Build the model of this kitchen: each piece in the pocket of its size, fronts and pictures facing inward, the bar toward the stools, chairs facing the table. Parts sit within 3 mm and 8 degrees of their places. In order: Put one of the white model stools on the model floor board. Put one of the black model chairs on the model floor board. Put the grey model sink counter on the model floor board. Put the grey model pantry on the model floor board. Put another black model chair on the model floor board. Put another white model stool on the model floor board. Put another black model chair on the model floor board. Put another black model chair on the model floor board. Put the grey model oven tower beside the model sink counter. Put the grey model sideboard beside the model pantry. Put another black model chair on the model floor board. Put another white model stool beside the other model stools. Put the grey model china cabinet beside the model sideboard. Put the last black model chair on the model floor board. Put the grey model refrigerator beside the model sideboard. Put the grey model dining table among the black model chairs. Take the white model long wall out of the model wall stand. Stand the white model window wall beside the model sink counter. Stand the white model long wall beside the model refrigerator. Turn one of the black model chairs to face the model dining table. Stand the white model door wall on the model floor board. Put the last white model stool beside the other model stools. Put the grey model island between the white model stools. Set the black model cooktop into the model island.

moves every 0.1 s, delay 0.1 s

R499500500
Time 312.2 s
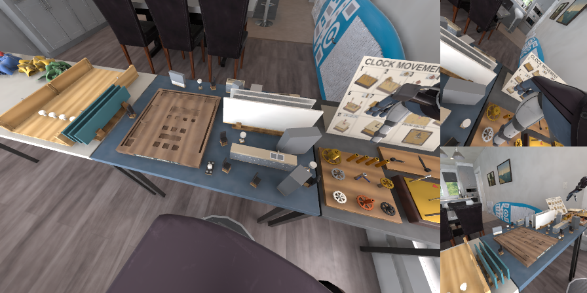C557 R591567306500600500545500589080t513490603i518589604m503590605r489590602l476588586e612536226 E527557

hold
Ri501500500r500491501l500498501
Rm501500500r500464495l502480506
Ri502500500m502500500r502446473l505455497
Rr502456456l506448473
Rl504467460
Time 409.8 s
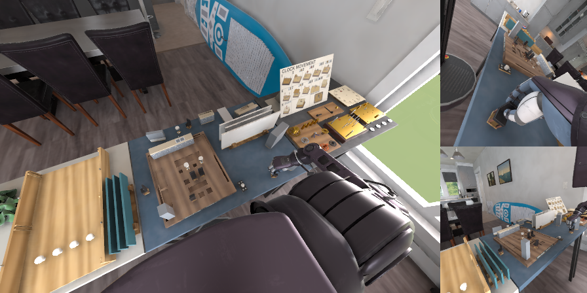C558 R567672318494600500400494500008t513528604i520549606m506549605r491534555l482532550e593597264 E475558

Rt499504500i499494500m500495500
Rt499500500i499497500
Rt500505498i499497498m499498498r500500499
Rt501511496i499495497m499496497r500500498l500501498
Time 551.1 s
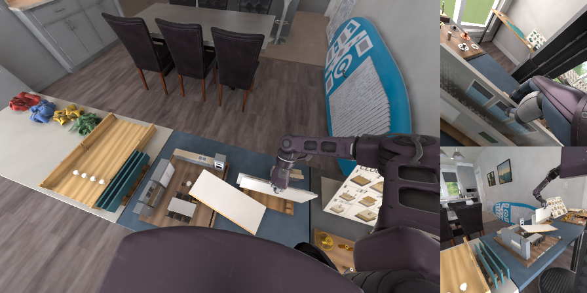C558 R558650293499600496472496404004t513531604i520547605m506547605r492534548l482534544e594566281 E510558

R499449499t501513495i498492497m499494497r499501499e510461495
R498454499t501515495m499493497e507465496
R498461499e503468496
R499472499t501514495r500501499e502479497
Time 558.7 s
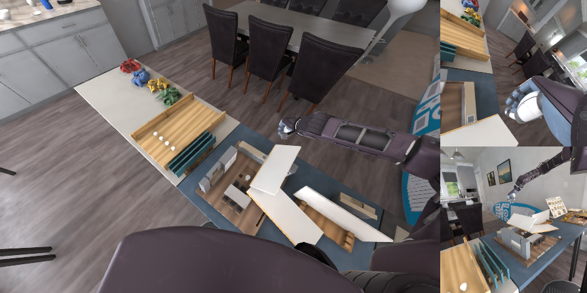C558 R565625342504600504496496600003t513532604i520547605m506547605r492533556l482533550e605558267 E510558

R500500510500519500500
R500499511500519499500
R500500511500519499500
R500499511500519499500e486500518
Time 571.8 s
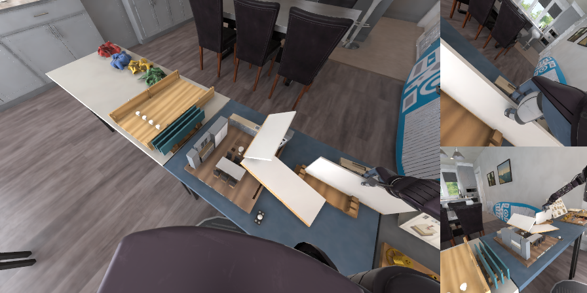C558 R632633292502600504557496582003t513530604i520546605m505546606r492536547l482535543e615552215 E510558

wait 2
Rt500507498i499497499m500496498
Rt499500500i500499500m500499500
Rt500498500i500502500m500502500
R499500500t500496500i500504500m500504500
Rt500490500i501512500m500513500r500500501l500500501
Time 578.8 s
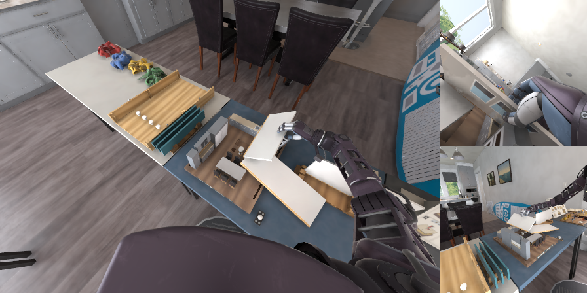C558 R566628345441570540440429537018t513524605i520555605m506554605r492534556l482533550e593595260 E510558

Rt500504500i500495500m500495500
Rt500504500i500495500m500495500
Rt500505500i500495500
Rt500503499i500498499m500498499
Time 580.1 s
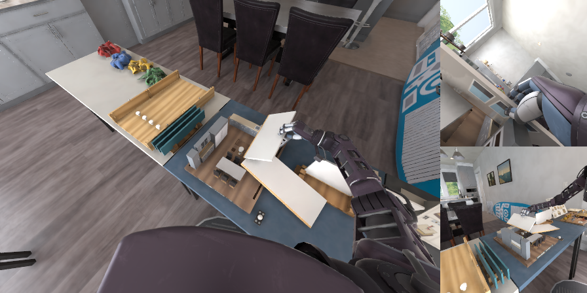C558 R566628345441570540440429537002t514531604i523546604m506546605r492533551l482533546e593595260 E510558

R498498500499500499500t501516494i497494498m498493497r500500498
R497497501499500498500t501515494r500501498l500501498
R496495502498500497500t501516494m500492496
R494493503497500496500
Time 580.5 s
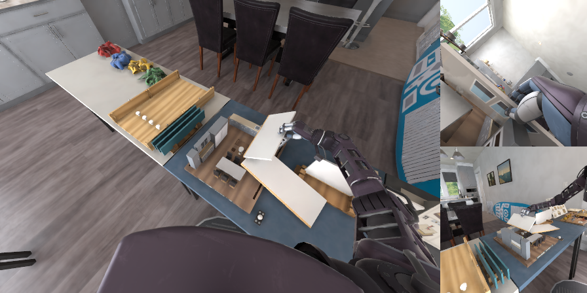C558 R566628345442571539439430537003t513531604i520547605m504547605r492533549l482533544e594594260 E510558

R492491504496500494500t502518493i498492497r499501499l500501499
R490490505496500493500t502519492m500491496
R488488507495500492500
R487488508494500491500m500491495r500501499
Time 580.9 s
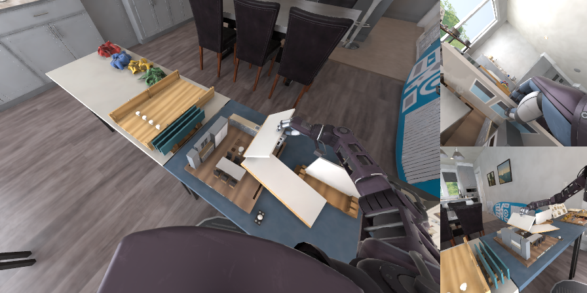C558 R563625347447578535434437541003t513531604i520547605m505546605r491535548l482535543e596591261 E510558

R486488509494500490500
R485488509494500490500e504481512
R485489509494500491500e502481514
R486489509494500491500
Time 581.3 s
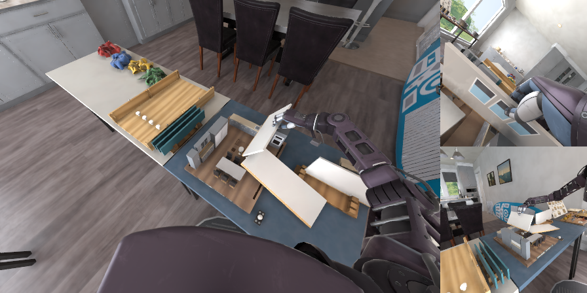C558 R558620350459587527426451546003t513531604i520547605m506546605r492535547l482535543e598584265 E510558

R487490507494500491500
R488490506494500491500t501517493m498491496r500501500
R489490505494500491500
R490489505494500490500
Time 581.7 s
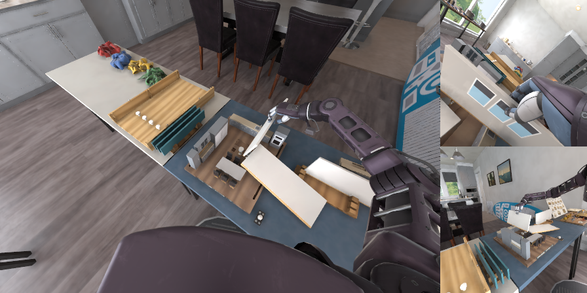C558 R554617354471594519420465550003t513532604i520547605m506547605r492536547l482535543e597577271 E510558

R492489504494500490500
R492488504495500491500
R492487503494500491500
R494487502494500491500
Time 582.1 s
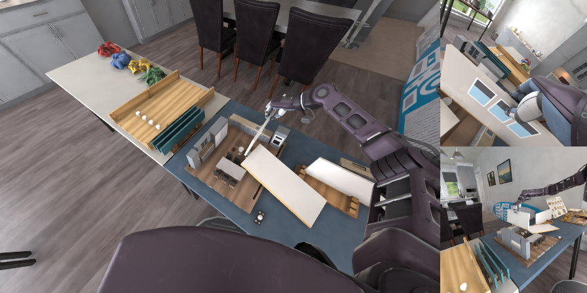C558 R551613355484598510417481552003t513532604i520547605m505547605r492536547l482535543e595571277 E510558

R495489501495500492500t500516494m500491495
R496490501496500494500
R497491500497500495500
R498493500498500496500
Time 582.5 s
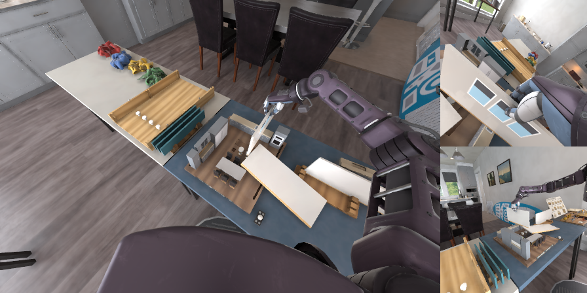C558 R549609356496600503415495553003t513531604i520547605m506547605r492536547l482535543e592565282 E510558

R499495500499500497500t500515494i498493497m498492496
R498497499t500514494
Rt500514495i499494497
R499498499500500500500t501516494i499492497m500491495
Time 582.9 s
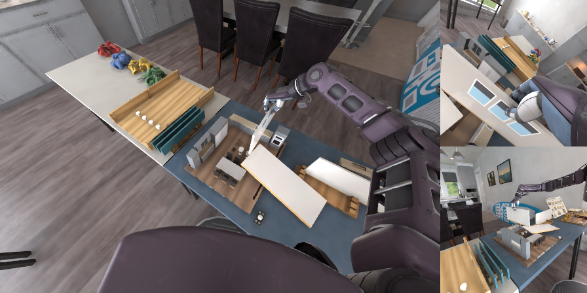C558 R549607356500600500415500553003t512531604i519547605m505547605r492536547l482535543e592563283 E510558

Rt502520492i499490496m500489494
Rt502521491i498490496
hold
R498499499t501519492i498491496
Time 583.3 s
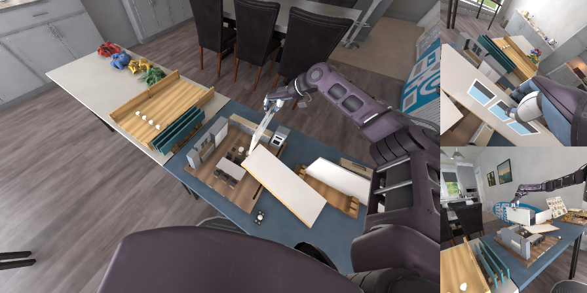C558 R549607356500600500415500553003t512531604i520547605m505547605r492536547l482535543e592563283 E510558

hold
Rt501518492m500490494
Rt501517493i498492497
Rm499491495
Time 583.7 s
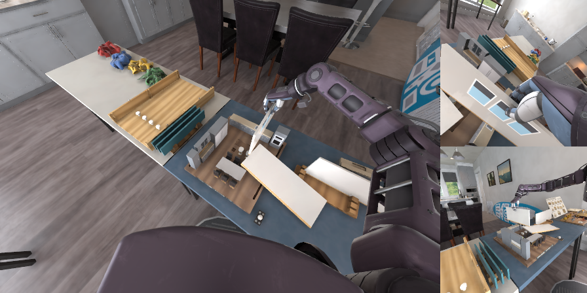C558 R549607356500600500415500553003t512531604i520547605m505547605r492536547l482535543e592563284 E510558

Ri498493497
Rt501516493
R498497499
R498496499t501518492i498491496m499489494
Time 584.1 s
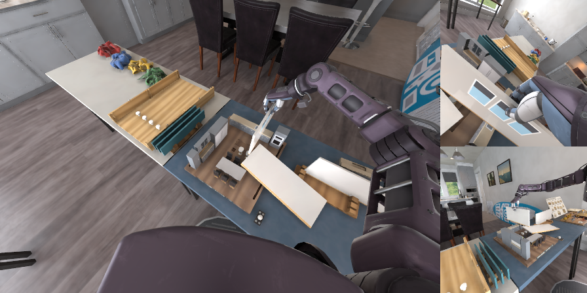C558 R549607356500600500415500553003t512531604i519547605m505547605r492536547l482535543e592563284 E510558

R499494499t502521491i498490496m499488494
R499491499t502523489i498488495m499487493
R499488499t503525488m500486492
R499486499
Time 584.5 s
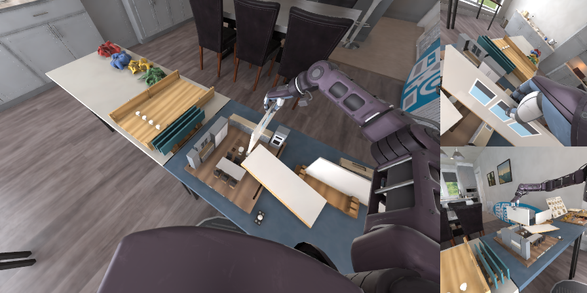C558 R549605356500600500415500553002t512532604i519547605m503546605r492536547l482535543e592562284 E510558

R499484500i498487494
R499482502e499487504
R499484503500503500500t502524489i498488495m501488493e500489502
R499489503500507500500t502523490m501489494
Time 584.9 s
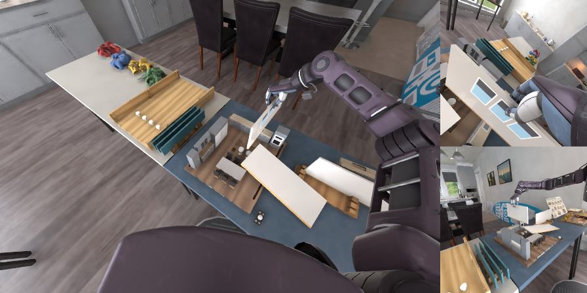C558 R549598357500600500415500553002t512531604i519547605m503546605r492536547l482535543e592559284 E510558

R499493502500511500500
R500495502501512499500t501521490i499489495m500490494
R500496501501512499500t500519492i499490496
R499497501501512500500t500518492m501491495
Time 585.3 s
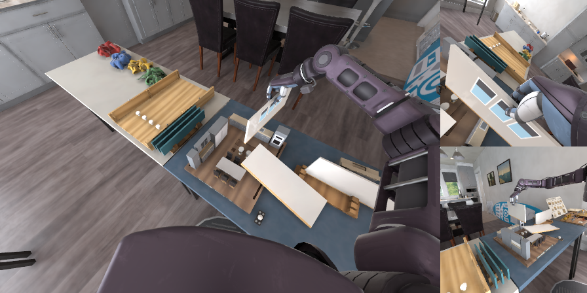C558 R549595358500600500423500564002t512531604i519547605m504546605r492536547l482535543e593556284 E510558

R498497502500512500500i498491497
R499497502500513499500t500517493i498491496
R499497502501513499500m499491495
R499497502501512500500i499493497
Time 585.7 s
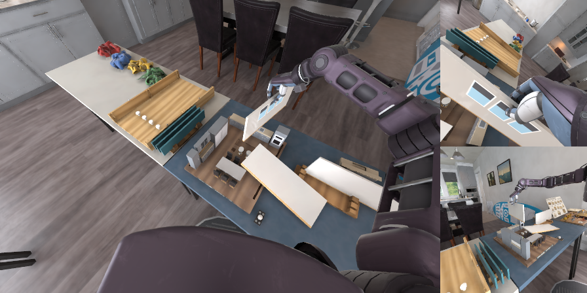C558 R550594360501600500436500577003t512531604i519546605m506547605r492536547l482535543e594555283 E510558

R499498502501512500500t501516493
R499498503501512499500t502518493
R499497503501512499500t502519492i498492496m499489494
R499497503500512499500t502521491i498491496e498495502
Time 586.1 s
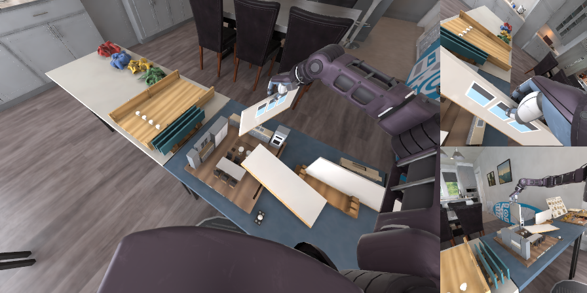C558 R550594361502600502452499588003t511531604i520546605m506547605r492536547l482535543e594554283 E510558

R499498503500512499500
R499498503501512500500t503522490i499490496m498488494
R499499504501512500500
R499498504501512499500
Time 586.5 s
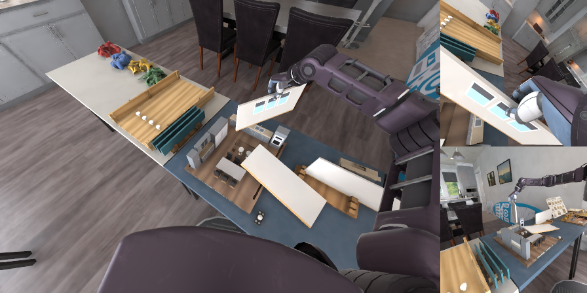C558 R550594363503600502468499595002t512531604i519546604m507547605r492536547l482535543e593553284 E510558

R499498504500512499500
R499499504500512500500t502520492i498493497m496489494
R500499505501513500500t502518492e494496506
R500499505501513499500t502517493i498494497m497490494
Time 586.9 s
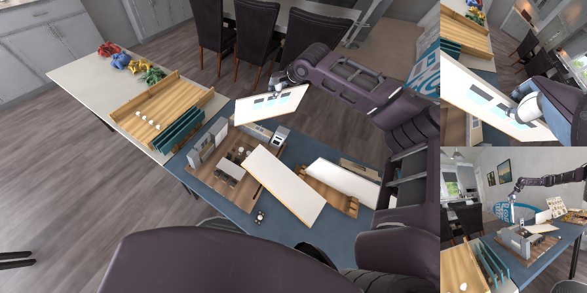C558 R550594365503600501486499599002t512531604i520546604m507547605r492536547l482535543e591553286 E510558

R499498505501512499500t503517493m500489494
R499499505500512499500t503520491i498491496m501488494
R500499506500512499500t503524489i498488495m501487493
R499499506501512500500t503525488
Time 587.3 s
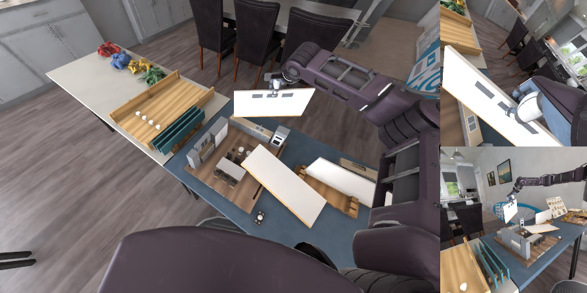C558 R551594368504600502504498600003t512531604i520547605m505546605r492536547l482535543e588551288 E510558

R499499506501512500500
R499499506501512499500t503524488e490494509
R500499507500512499500
R500499507500512499500
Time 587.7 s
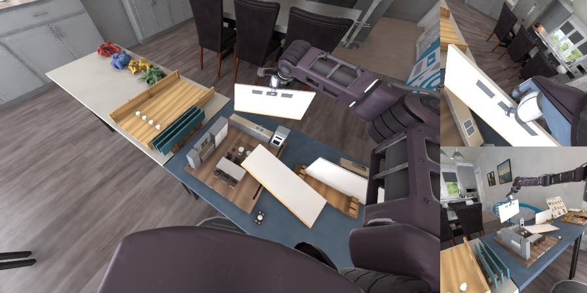C558 R551594371505600501522497597002t512531604i521547605m501545604r492536547l482535543e583550292 E510558

R500499507501513499500
R500499508501513499500
R499500507501511500500
R499500507501510500500t502524489
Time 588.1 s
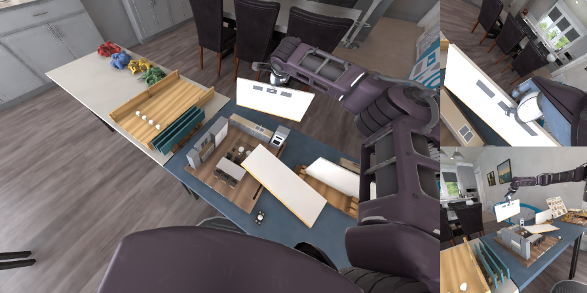C558 R552594374506600501540497592002t512531604i521547605m501545604r492536547l482535543e578550295 E510558

R500499506500508499500
R499498504500507499500
R499498503501506499500t501523490m503487493
R499499503501505500500
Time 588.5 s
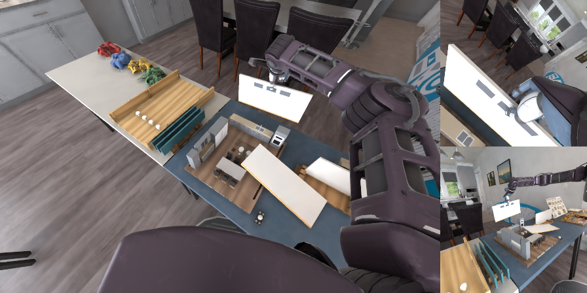C558 R552594377507600500551496586002t512531604i521547605m501545604r492536547l482535543e573550298 E510558

R500499502500503500500t501522490m502489493
R499499501t500520491i497491496m499491495
Rt500518493i497493497m499493496e494470501
Rt500516494i497493497e494464501
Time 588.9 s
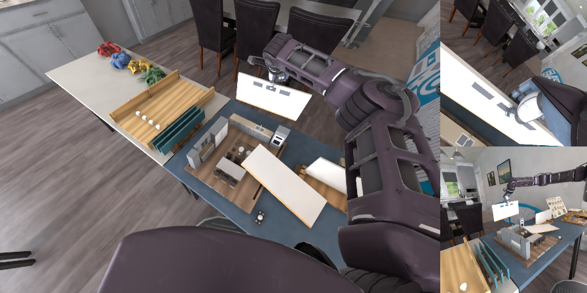C558 R552594378506600500556496583002t512531604i521545604m505546605r492536547l482535543e570550299 E510558

Ri498493497
R498499498500501500500
R499499499t502518493m499491496
R499499499500500500500t502520492i499492497m498491495
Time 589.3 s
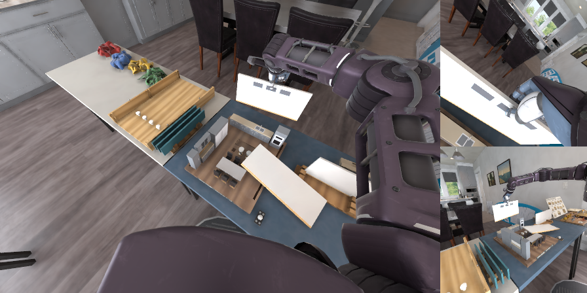C558 R552594378507600500556496583003t511531604i519546604m506547605r492536547l482535543e569541299 E510558

Rt503521491i498491496m498490495
R498501499t503520491
R498506499t503519492i498491496m500489494
R498513498500501500500t503520491m500488494
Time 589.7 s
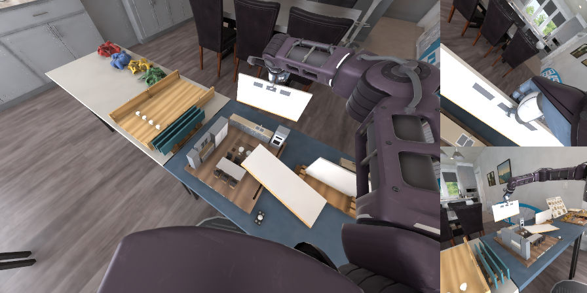C558 R552594378507600500556496583003t511531604i519546605m505547605r492536547l482535543e569541299 E510558

R498519498500502500500t503521491i499490496
R498523498500503500500m497490495
R498527497499503500500t503520491i499491496m497491495
R498530497499503500500t503518492i499492496
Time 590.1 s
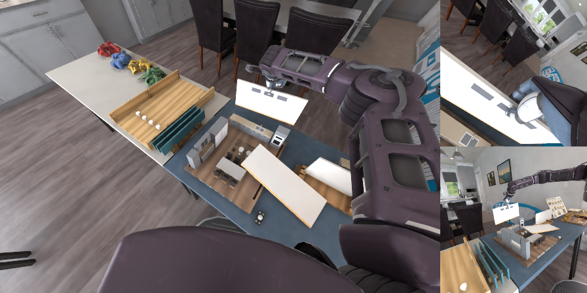C558 R552602378506600500558496581002t511531604i519546605m507547605r492536547l482535543e568546300 E510558

R497531497t503517493i499492497m499490495e493515503
R497531497500502500500
R498529498500503500500t503519492i498491496m498489494
R498526498500503500500
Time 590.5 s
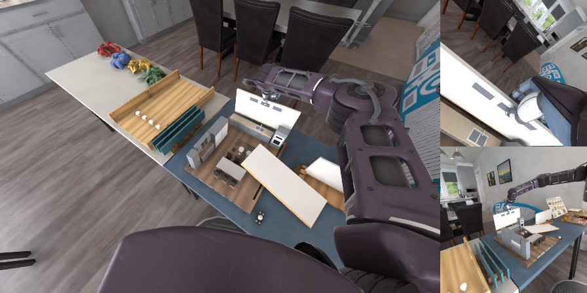C558 R551616377506600499561497579003t512531604i520546605m506547605r492536547l482535543e565553301 E510558

R497522498500502500500
R498516498
R498510498500501499500t504522490i498490495m501488493
R498505498t504523489i498489495m501487493
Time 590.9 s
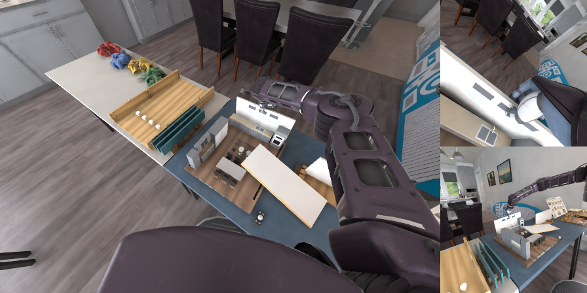C558 R551626377506600498564498577003t511531604i520546604m504547605r492536547l482535543e562559301 E510558

hold
Rt502523490i497490496m496490495
Rt502521491i497491496
Rt503519492i497492497m497490495
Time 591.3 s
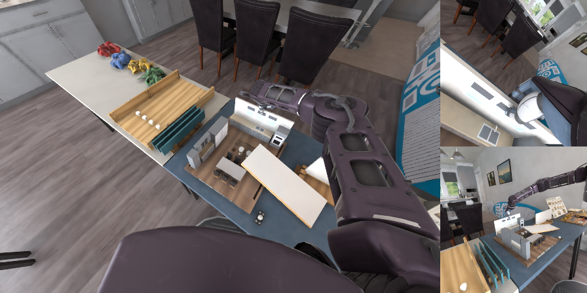C558 R551627376507600498564497577002t512531604i520546604m507547605r492536547l482535543e562560301 E510558

R500499499
R500501499499500499500m500489494
R499502498
R498502498499499499500
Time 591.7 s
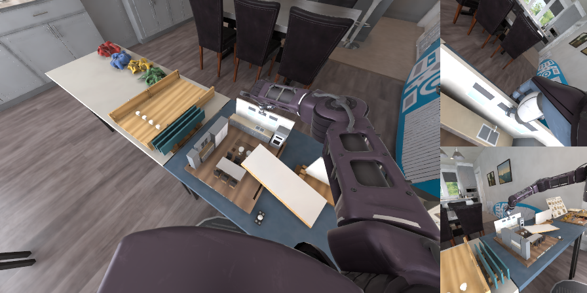C558 R551628376507600497564498577003t512531604i519546605m504547605r492536547l482535543e561561301 E510558

R498502498
R498503498500500499500
R498502497
R498501497500499500500
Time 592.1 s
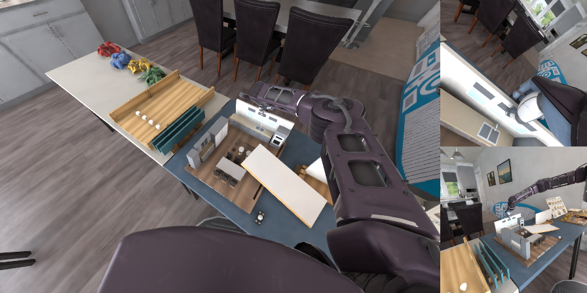C558 R551629376508600497563497577003t511531604i519546605m504547605r492536547l482535543e561561302 E510558

R498499497
R498499498
R499499499
R500500500500501500500
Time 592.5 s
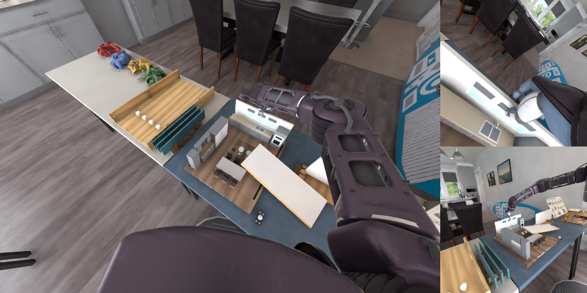C558 R550630375508600497563497578003t511531604i519546605m504547605r492536547l482535543e561561301 E510558

R499500502500502500500
R498499503500502499500
R494500502
R492500501500500500500
